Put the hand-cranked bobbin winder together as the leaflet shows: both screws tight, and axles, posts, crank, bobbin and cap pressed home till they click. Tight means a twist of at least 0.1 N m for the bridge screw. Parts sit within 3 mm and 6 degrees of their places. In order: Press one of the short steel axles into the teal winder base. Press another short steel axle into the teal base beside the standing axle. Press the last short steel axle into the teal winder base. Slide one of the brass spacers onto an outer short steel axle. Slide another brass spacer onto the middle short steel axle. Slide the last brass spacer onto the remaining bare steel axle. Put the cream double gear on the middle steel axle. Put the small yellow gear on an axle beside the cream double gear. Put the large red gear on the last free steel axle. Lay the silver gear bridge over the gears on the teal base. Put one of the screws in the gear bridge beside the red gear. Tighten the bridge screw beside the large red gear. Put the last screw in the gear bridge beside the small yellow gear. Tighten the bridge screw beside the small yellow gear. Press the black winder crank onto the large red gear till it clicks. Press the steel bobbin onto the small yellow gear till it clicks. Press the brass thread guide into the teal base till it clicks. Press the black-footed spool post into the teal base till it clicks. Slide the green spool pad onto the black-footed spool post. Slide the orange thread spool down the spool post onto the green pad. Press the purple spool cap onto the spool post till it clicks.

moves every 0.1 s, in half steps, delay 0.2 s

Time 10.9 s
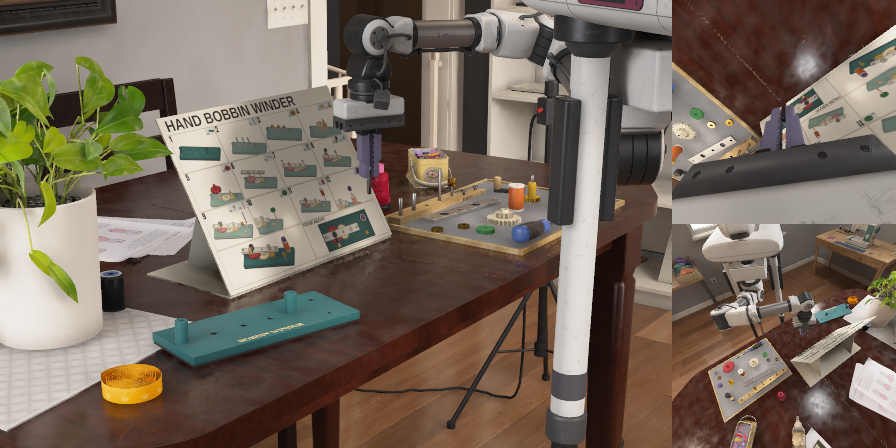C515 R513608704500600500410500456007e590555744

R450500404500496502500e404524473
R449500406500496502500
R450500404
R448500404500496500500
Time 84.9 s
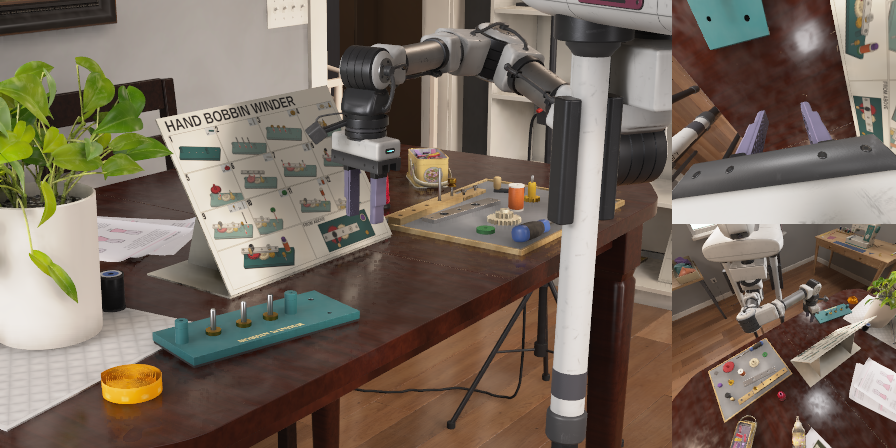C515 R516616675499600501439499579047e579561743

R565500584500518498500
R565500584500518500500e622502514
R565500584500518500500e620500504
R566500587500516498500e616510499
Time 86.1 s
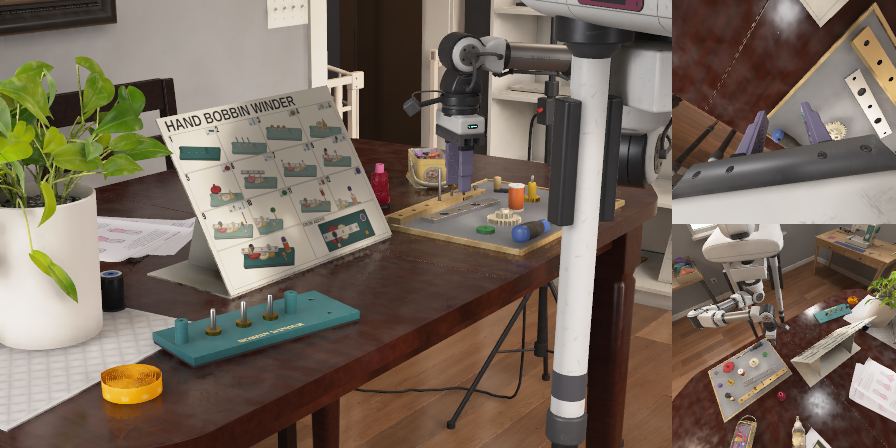C515 R558619730500600499475501597047e649572742

R561526582502518500500
R558526577500516500500
R555522572500514500500
R544518558500512498500
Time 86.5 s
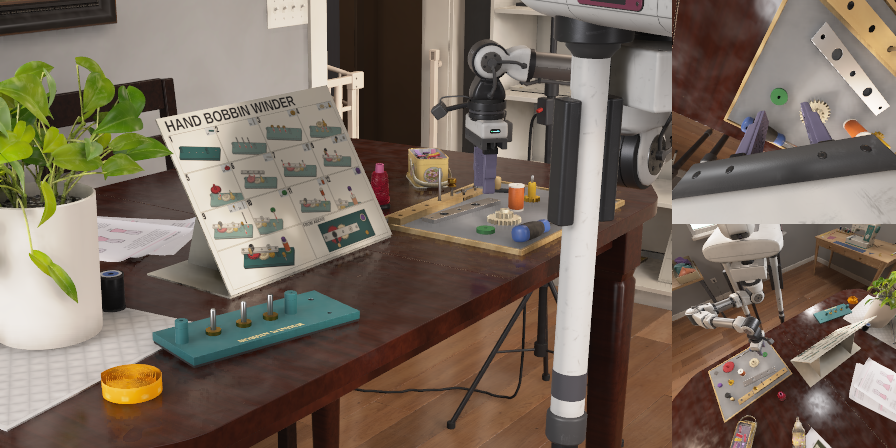C515 R572624748500600500488500599047e661578735

R531512541500508498500
R516508522
R505502507502502500500
hold
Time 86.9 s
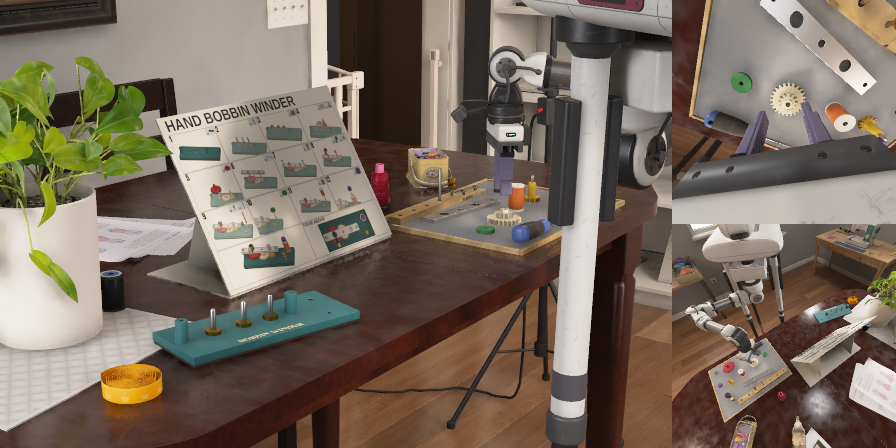C515 R580628759500600499495501600047e665580732

hold
R500516498
R500534498
R500542498
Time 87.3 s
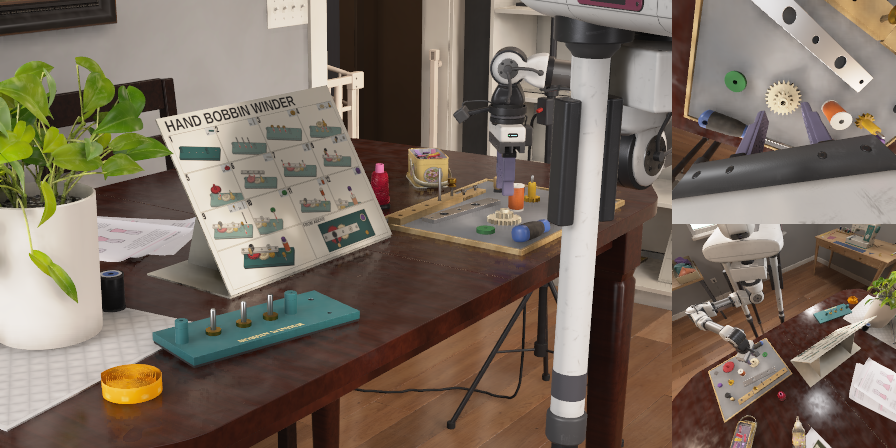C515 R580628759500600500495500600047e666580732

R500540498
R500536498e504524503
R500528500e498522502
R500518500
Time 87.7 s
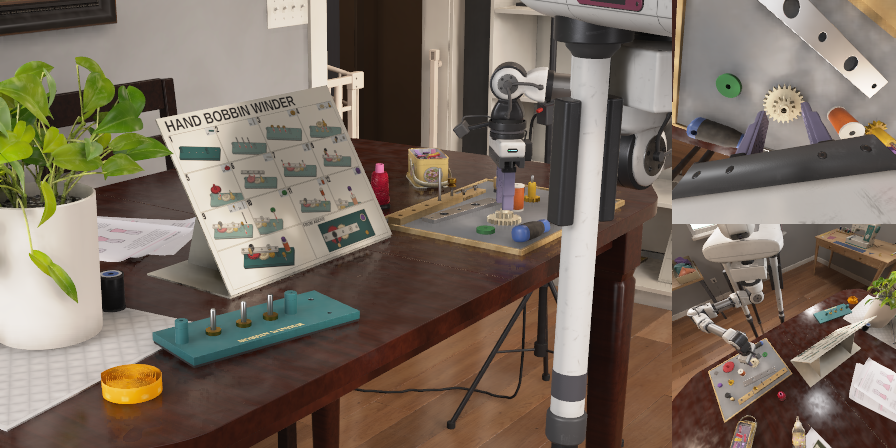C515 R580637758500600500495500600047e666585732

hold
hold
R500498500500500500460
R500500500500500500460
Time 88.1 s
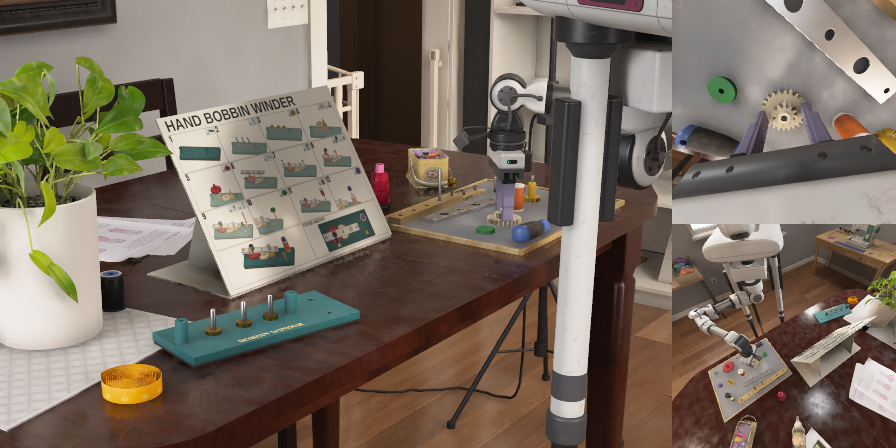C515 R580640758500600500495500600047e666587732

R500500500500500500460
hold
R500500500500500500460
hold
hold
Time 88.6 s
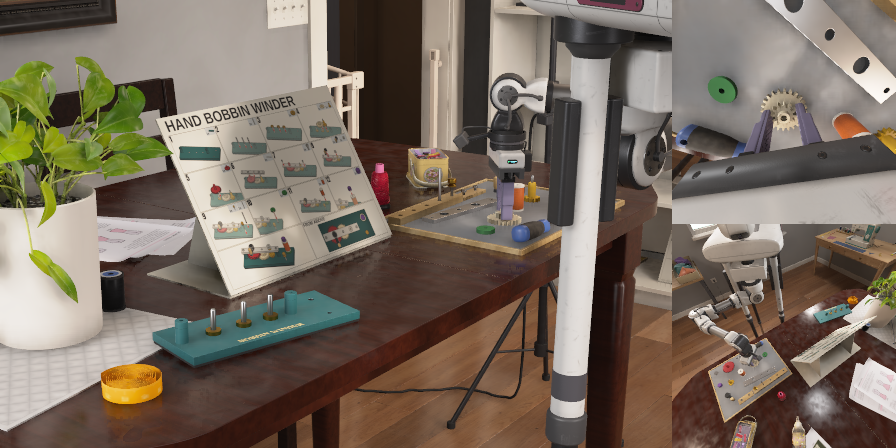C515 R580640758500600500495500600032e666586732

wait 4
R498474500
R493448493500498500500
R474440466500492500500
R455444442500486500500
R443452427500484500500
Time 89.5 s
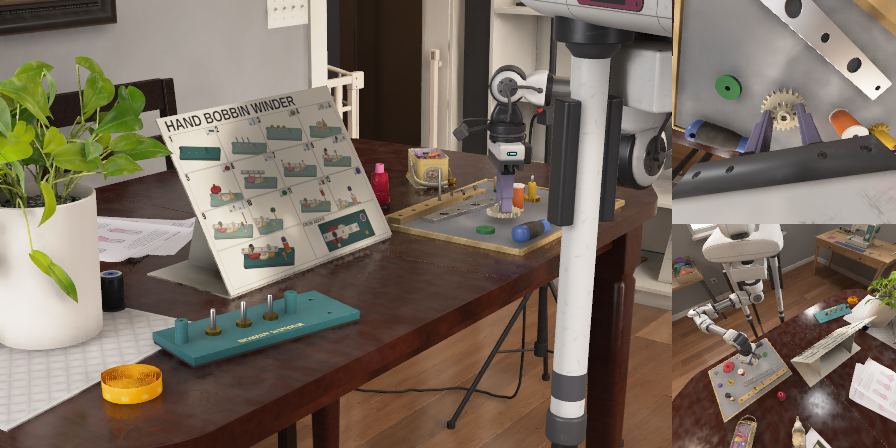C515 R579633757500600500494500600032e665582733

R436458420500482500500
R435460418500480500500
R437460418498482500500
R437460418498482500500
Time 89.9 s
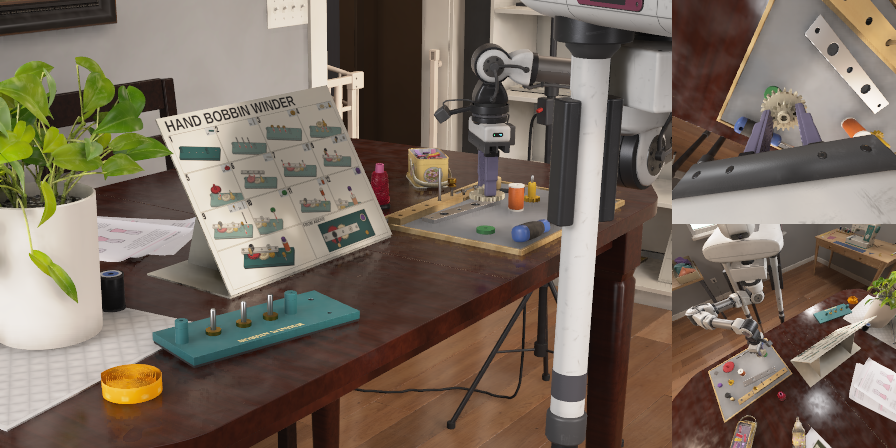C515 R567623741500600501481499598032e654575739

R435462420500480500500
R433472417500480500500
R432486413500480502500
R432494413500480502500e396484522
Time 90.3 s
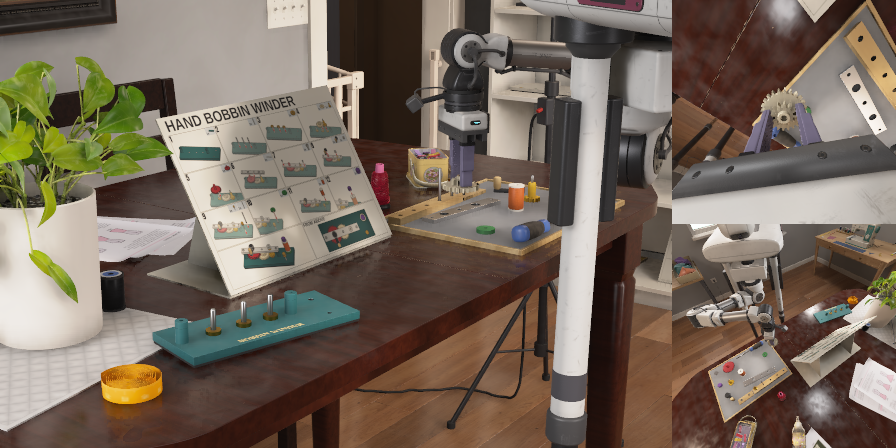C515 R553614724501600501467499595032e636566745

R432498413498480500500
R430500413498480500500
R430500413500480502500
R432500413500480502500
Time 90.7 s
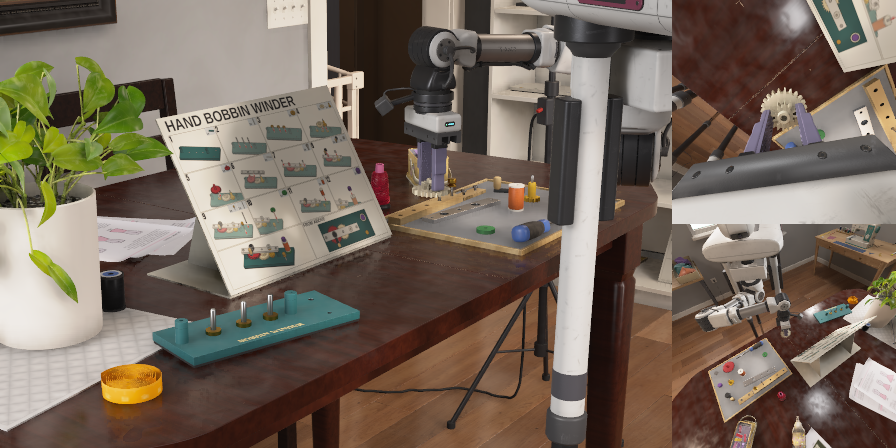C515 R538613705501600500454500589032e612562749

R431500415500480500500
R431500415500480500500
R432500413500480502500
R432500413500480502500
